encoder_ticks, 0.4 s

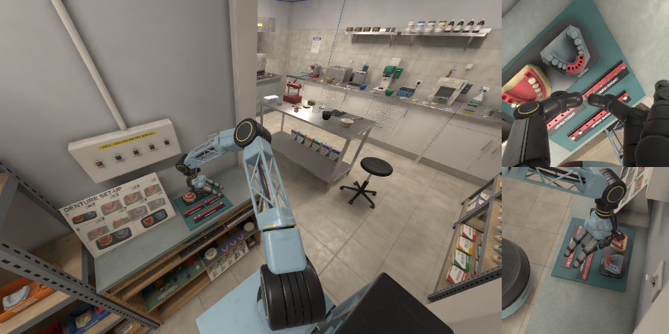R joints 27 64 49 88 116 -63 -9, 802 -12 70, -3 -18 -98, -61 -78 16, 7, tips 0 -16 158, 30 120 161, 0 14 160, -30 119 162. Torso joints 632. Camera 10 155 914, 63 -44 -64, -57 -82 0
2358,2774,2603,3047,3373,1328,1948,7,0,-16,158,30,120,161,0,14,160,-30,119,162,632

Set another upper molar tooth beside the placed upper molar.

2427,2730,2565,3140,3454,1385,2205,6,0,-16,158,30,125,156,0,14,159,-30,124,157,632
